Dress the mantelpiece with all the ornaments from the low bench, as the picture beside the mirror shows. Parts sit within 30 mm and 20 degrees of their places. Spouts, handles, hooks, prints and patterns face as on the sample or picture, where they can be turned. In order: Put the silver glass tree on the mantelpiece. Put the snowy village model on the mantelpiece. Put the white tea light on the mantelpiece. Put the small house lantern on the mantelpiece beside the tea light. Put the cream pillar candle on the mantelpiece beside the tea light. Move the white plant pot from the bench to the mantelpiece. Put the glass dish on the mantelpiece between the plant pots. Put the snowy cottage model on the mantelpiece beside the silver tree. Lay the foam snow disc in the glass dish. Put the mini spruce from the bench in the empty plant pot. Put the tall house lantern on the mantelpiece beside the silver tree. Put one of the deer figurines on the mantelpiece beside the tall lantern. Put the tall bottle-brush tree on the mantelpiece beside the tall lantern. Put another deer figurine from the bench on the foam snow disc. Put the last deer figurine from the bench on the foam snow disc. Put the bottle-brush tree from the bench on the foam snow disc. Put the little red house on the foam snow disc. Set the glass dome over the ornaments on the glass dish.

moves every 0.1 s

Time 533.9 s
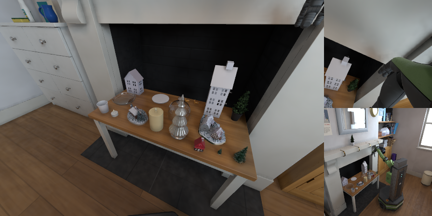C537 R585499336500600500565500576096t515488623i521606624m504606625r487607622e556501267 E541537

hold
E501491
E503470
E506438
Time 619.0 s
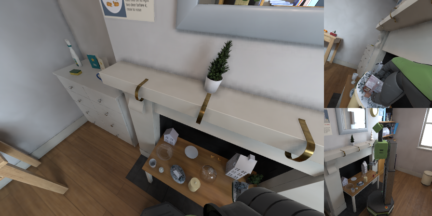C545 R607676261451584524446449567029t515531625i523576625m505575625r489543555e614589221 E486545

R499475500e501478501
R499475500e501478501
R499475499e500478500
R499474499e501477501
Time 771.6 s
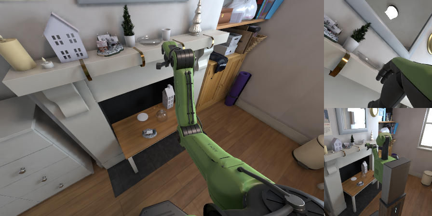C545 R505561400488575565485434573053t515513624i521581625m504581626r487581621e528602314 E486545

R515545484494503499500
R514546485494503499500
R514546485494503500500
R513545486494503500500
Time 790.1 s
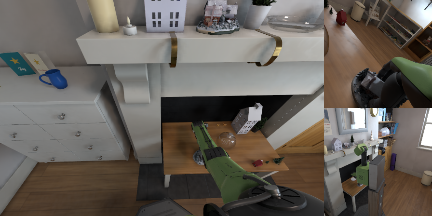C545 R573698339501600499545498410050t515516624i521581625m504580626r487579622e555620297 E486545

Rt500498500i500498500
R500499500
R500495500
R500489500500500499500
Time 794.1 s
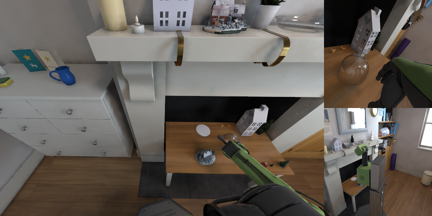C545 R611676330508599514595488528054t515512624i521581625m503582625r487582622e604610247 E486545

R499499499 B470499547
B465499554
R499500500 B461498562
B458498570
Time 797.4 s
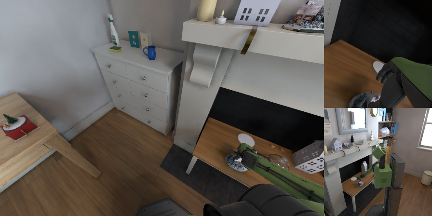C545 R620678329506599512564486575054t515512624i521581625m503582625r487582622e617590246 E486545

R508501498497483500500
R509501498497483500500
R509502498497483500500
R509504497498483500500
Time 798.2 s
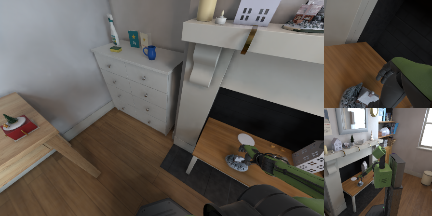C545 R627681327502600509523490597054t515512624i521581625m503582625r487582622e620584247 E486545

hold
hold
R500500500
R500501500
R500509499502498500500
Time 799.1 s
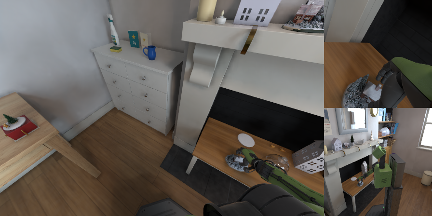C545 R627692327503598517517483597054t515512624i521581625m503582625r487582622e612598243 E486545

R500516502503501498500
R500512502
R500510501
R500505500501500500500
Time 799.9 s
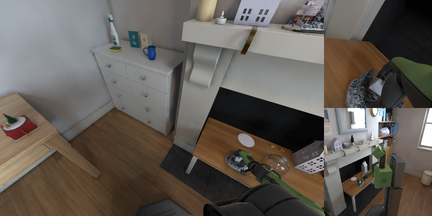C545 R627697327504598520517480596048t514516624i521578625m504579625r487579622e608605243 E486545

R501504502t501504501i500501500m499500500r500500499
Rt501504501i500501500m500501500
Rr500501500
Rt501504500
Rt501504500
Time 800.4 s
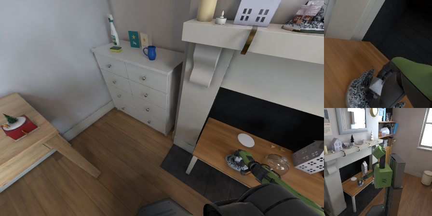C545 R627697327504598520517480596044t515520624i521579625m504579625r487579622e608605243 E486545

hold
Rt500504500
hold
Rt500503500
Rt500503500
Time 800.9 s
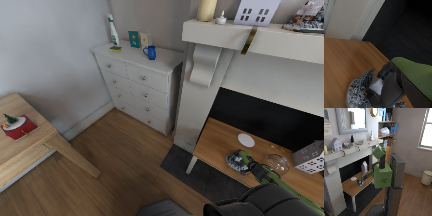C545 R627697328504598520517479596039t515525624i521579625m504579625r487579622e607606243 E486545

hold
Rt500499500m500499500
Rt501511497i500492499m500495499r500498500
Rt503525492i500484498m500491498r501496499
Rt504533487i500480496m500489497r501494499
hold
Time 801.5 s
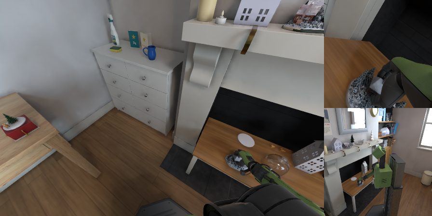C545 R627698328504598520517479596033t515529623i521576625m504577625r488578621e607606244 E486545

Rt503532487i499480495m500489497
hold
Ri499479495r500495499
hold
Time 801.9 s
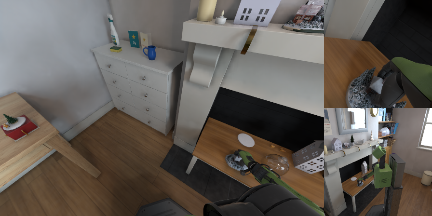C545 R627698328504598520517479596032t516529623i521576625m504577625r488577621e607606243 E486545

R501499501
R501495501500499500500
R500490501500497500500
R500487502500496500500
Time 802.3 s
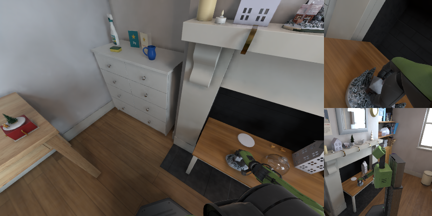C545 R627696327504598520515480597032t516528624i521576625m504576625r487576621e608604243 E486545

R500487501500495500500
R500485501500495500500
R499487501500496500500
hold
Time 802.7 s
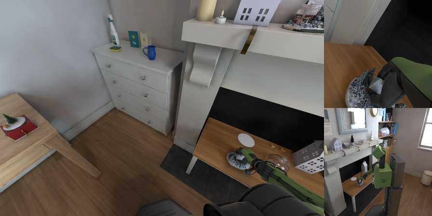C545 R627691328502598520509480598032t516528624i521576625m504576625r487576621e612598243 E486545

hold
R500498500
hold
R500497500t501533486r500496500
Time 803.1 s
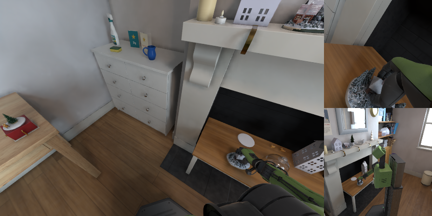C545 R627690328502598520509480598032t516528624i521576625m504576625r487576621e612598243 E486545

R500494500e500494500
R500489500e500489500
R499483500e501484500
R499479500e501480500
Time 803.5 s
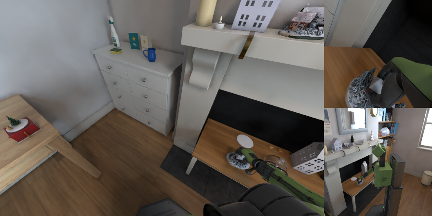C545 R627690328502598520509480598032t516528624i521576625m504576625r487576622e612599243 E486545

R500475500e502475500
R500472499e504471501
R499470499e506469501
R499471500e504471501
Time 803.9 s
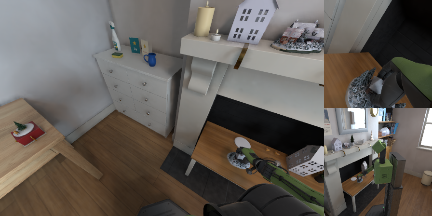C545 R627689328501598519508481598032t516528624i521576625m504576625r487576622e613598244 E486545

R500475500501500499500e502476501
R500477499e500478500
R499477499e500478500
R499475499e502476501
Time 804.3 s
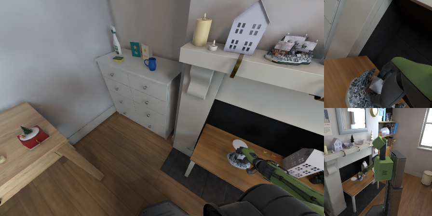C545 R627689328502598519508481598032t516528624i521576625m504576625r487576622e613598244 E486545

R500475500e502476501
R500476499t500533486i500480496r501495499e501477501
R499477499e500478500
R499476499e501477500
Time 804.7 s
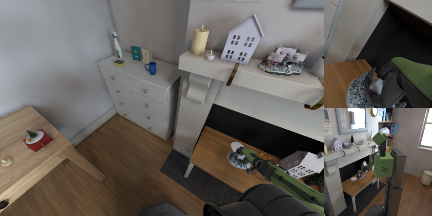C545 R627689328502598519508481598032t515528624i521575625m504576625r488576622e613598243 E486545

R500475500e502476501
R500475500e501476501
R499475500e501476501
R499476500e501477500
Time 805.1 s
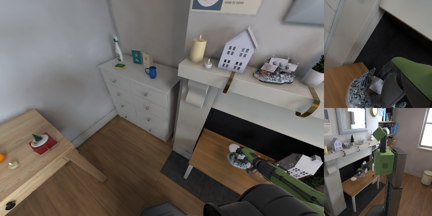C545 R627689328502598519508481598032t515528624i521575625m504576625r488576622e613597244 E486545

R500477499e500478500
R500478499e499480500
R499482499e497484499
R499487500e497491499
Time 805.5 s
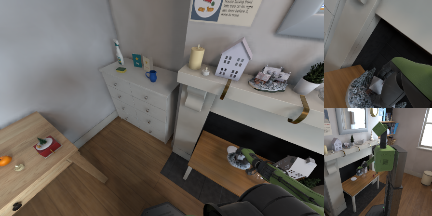C545 R627691327502598520508480598032t515528624i521575625m504576625r488576622e612599243 E486545

R499493500
R500497501
hold
hold
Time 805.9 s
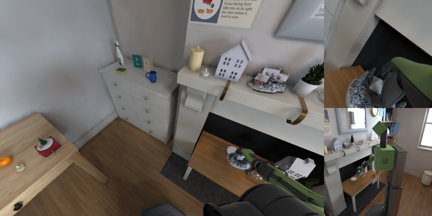C545 R627691327502598520508480598032t515528624i521575625m504576625r488576622e612598243 E486545

hold
Rm501491498r500495499
B498500497
B490500488
B480501472
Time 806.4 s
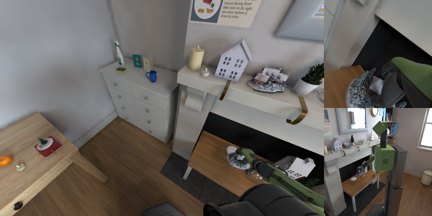C545 R627691327502598520508480598032t515528624i521575625m504576625r487576622e612598242 E486545

R501497497 B469502452
B460503436
R502498497 B452504428
R501498499 B446505421
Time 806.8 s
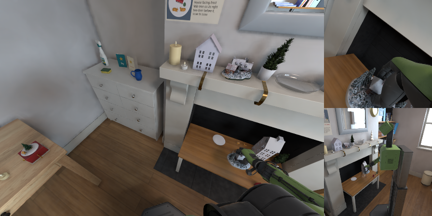C545 R627691327502598520508480598032t514528624i521575625m504576625r487577622e612598243 E486545

B442506417
B441507417
B440507419
B443507426
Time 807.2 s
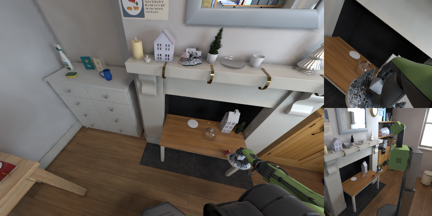C545 R627691327502598520508480598032t514528624i521575625m504576625r487577622e612598243 E486545

Rt503533486 B447506434
R498498501 B454505444
B462505456
B472504468
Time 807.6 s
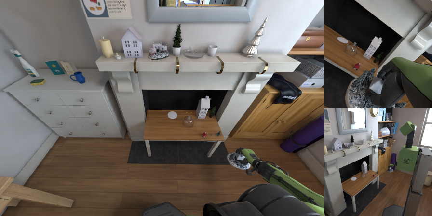C545 R627691328502598520508480598032t515528624i521575625m504576625r487576622e612598244 E486545

R498499503 B482503484
R497498504 B493503496
B505503494
B517503482
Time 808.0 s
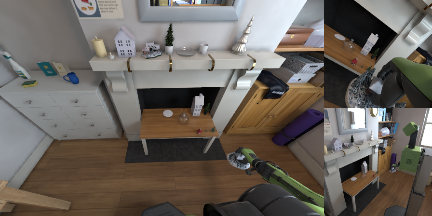C545 R627690328502598520508479598032t515528624i521575625m504576625r487576622e612598244 E486545

B529502463
R500500500 B539500444
R501500499 B547499433
R501499500 B554498427
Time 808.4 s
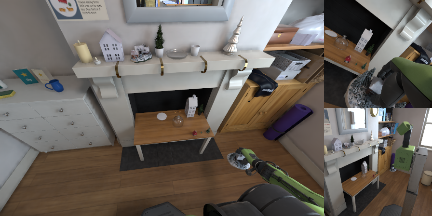C545 R627691327502598520508480598032t515528624i521575625m504576625r487576622e612598244 E486545

B560496422
R500499501 B564495417
R500499500500501500500 B565495419
B565494422
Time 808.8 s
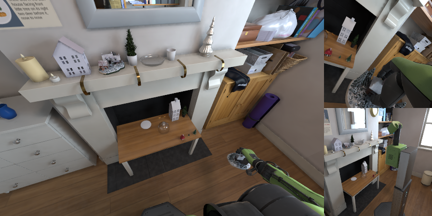C545 R627690327502598520509480598032t515528624i521575625m504576625r487576622e613598243 E486545

B562494425
R500499500 B556495433
B549495443
R500498500 B541496453
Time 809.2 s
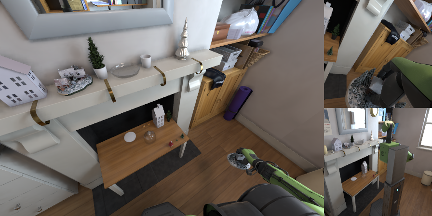C545 R627691327502598520509480598032t515528624i521575625m504576625r487576622e613598243 E486545

B531497467
R499498501 B519497482
hold
R498497499
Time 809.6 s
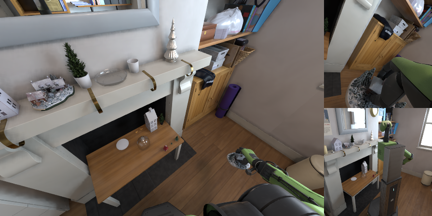C545 R627691327502598520509480598032t515528624i521575625m504576625r487576622e612598242 E486545

hold
hold
hold
R492491507499501500500 B500500500
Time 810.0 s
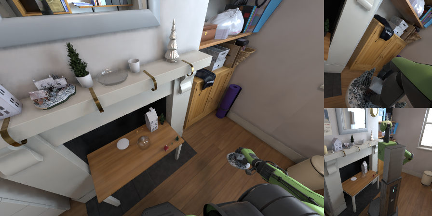C545 R627690327502598520509480598032t515528624i521575625m504576625r487576622e612598243 E486545

R485483513499502499500
R476475519499503498500
R469470521499504498500
R464467522500504498500
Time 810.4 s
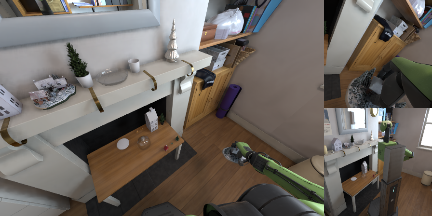C545 R617681335504598517513482598032t515528624i521575625m504576625r487576622e616592246 E486545

R464465521501504497500
R466463520502505497500
R466462519504505497500
R467461518505504497500
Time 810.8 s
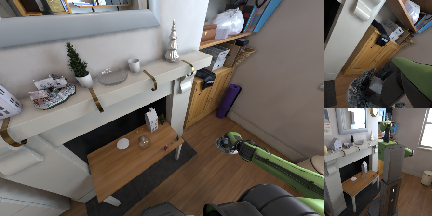C545 R602666344510597520519478596032t515528624i521575625m504576625r487576622e618588251 E486545

R468461517505504498500
R469460516506504498500
R469459514506504498500
R469458513506503498500
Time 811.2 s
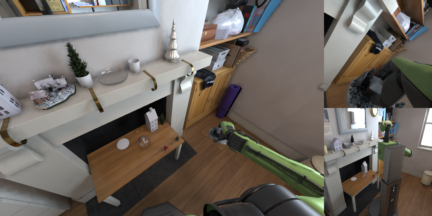C545 R589649351515595527524470592032t515528624i521575625m504576625r487576622e615591255 E486545

R469458513506503498500
R470458513505502498500
R471457512505502499500
R471456512504502500500
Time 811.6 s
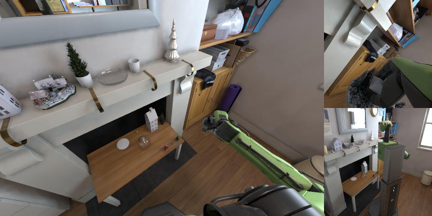C545 R576631357518592534527462588032t515528624i521575625m504576625r487576622e607603260 E486545

R472455512504501500500
R472455511503500500500
R473455511502499501500
R473455511502498501500
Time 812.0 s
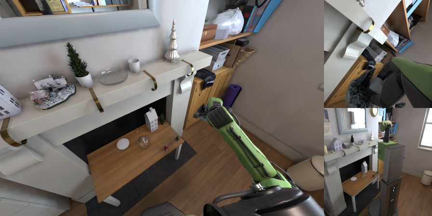C545 R564612363517591538528458586032t515528624i521575625m504576625r487576622e591615274 E486545

R474454512501497502500
R474454512501497502500
R474454512500496503500
R474455513499495503500
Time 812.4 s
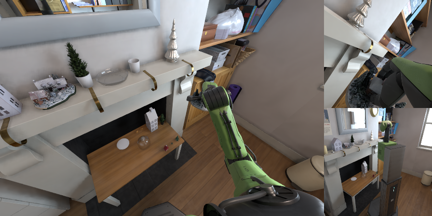C545 R552592368512591539526459587032t515528624i521575625m504576625r487576622e573615293 E486545

R474455514499494503500
R473456515499493503500
R471457516498492503500
R469459518498491503500
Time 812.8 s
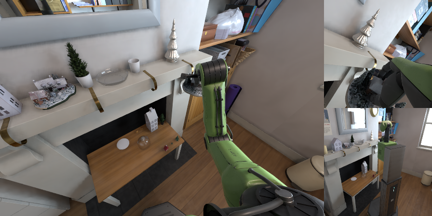C545 R540574375504593537518463591032t515528624i521575625m504576625r487576622e554605312 E486545

R468463520498491503500
R467468523497490502500
R465473527497490502500
R462480530496490502500
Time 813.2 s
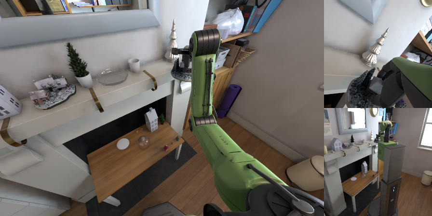C545 R525561385496595532506468595032t515528624i521575625m504576625r487576622e538590322 E486545

R460487531496490501500
R459494531496490500500
R459499530496490499500
R462500529496492499500
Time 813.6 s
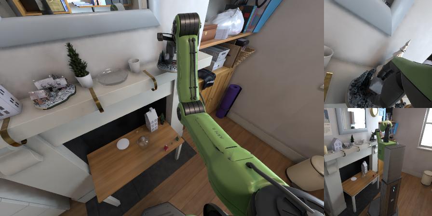C545 R507558399492597523491476597032t515528624i521575625m504576625r487576622e526578325 E486545

R466499528496493499500
R471496525498494499500
R474494523499495499500
R477496519499496499500
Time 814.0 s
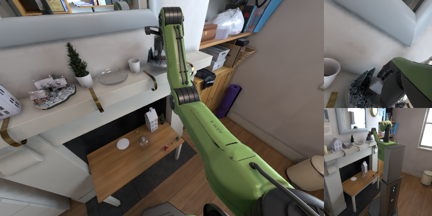C545 R494557410492598517481481596032t515528624i521575625m504576625r487576622e519564327 E486545

R480500515499497499500
R487509510499498499500
R493515505500499500500
R498515502
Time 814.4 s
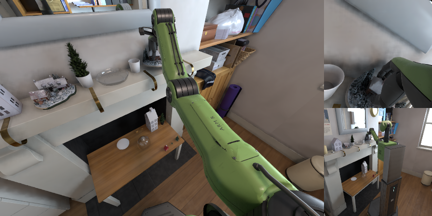C545 R487561415492599515476484596032t515528624i521575625m504576625r487576622e517558327 E486545

R501511500
R501508499
R500505499
R500502499
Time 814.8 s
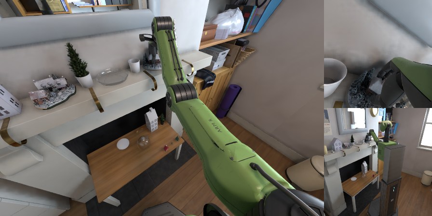C545 R487566415492598515477483596032t515528624i521575625m504576625r487576621e517562327 E486545

hold
hold
R500501499t501518495i499490498m500496500r500498500
Rt499500500i500499500m500499500r500500501
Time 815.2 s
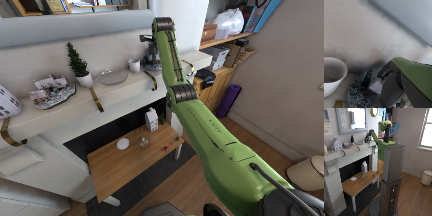C545 R487566415492598516477483596033t515528624i521576625m504576625r487576622e517563327 E486545

Rt500499500i500501500m500501500r500502500
R500501500t500498500i500503500m500503500r500503500
Rt500497500i500504500m500504500r500504499
Rt500489500i500507500m500507500r500506500
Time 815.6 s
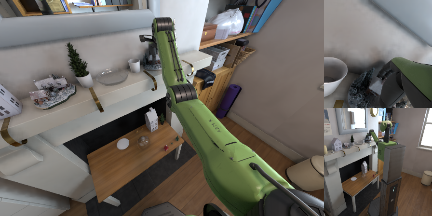C545 R487566415492598515477483596040t515524624i521580625m504580625r487580621e517563327 E486545

Rt500486500i500504500m500504500r500503500
Rt500486500i500499500m500499500r500499500
Rt500490500i500496500
Rt500493500i500497500
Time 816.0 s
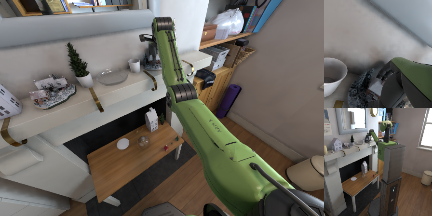C545 R487566415492598515477483596053t515512624i521580625m504580625r487581621e517562327 E486545

R500498500
R500491499
R501481497t500501500
R502475495t500505500
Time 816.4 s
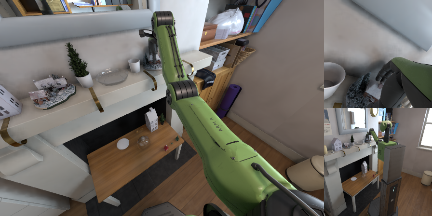C545 R487560414492599515477483596055t515510624i521580625m504580625r487580621e517560327 E486545

R504470493501500500500
R505467490501500500500
R507472486502500500500
R509487481503500501500t500501500
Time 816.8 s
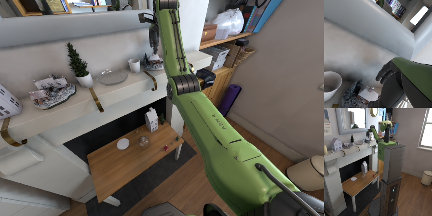C545 R490548409492598518477481595051t515513624i521580625m504580625r487580621e517554328 E486545

R510501477504500501500
R510507475504500501500
R511510472503500501500
R512512469503501501500
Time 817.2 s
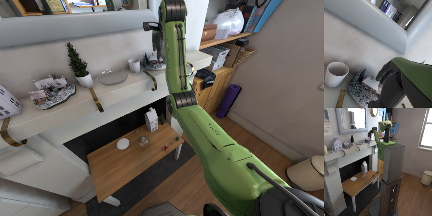C545 R495551398490597524478474594051t515514624i521580625m504580625r487580621e518569326 E486545

R514516468504501501500
R515520466504501500500
R514524464503501500500
R514528462503501500500
